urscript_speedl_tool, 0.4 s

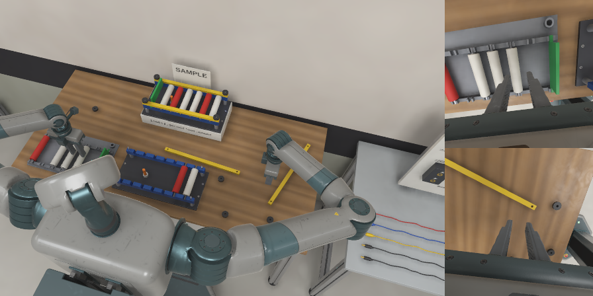R 202 1298 650, 0 100 0, -28 0 -96, 30. L -597 1350 790, 1 100 0, 96 -1 -27, 36. Base. Camera 2235, 1 86 52, 100 -1 0

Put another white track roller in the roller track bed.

speedl(in_tool([0.000, 0.000, 0.000, 0.00, 0.00, 0.00]), a=5) # right
rq_move(195) # right
speedl(in_tool([0.001, -0.013, 0.024, 0.00, 0.00, 0.00]), a=5) # left
rq_move(183) # left
set_base([0.000, 0.000, 0.000])
